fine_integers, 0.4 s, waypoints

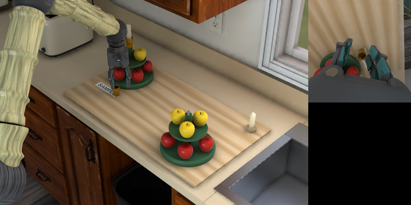R 827 -64 1006, 0 -1 -100, -62 79 -1, 50. Camera -479 -1105 2112, 67 45 -59, 55 -84 -2
82738,-6378,100619,10217,-29675,192,5014

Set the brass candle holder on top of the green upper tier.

84114,-2897,98578,10212,-29715,45,5014
